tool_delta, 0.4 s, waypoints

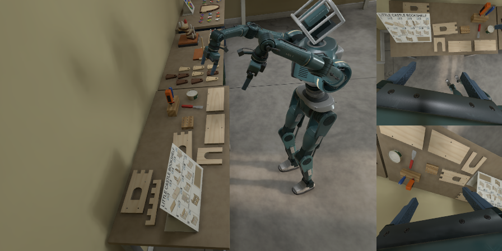R -30 876 1432, -39 92 -3, 43 15 -89, 110. L 155 733 1039, -37 92 13, 35 1 93, 110. Base. Camera 1386, -12 68 72, 99 17 0

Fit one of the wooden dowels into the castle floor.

R515519512496514538500 L500500500
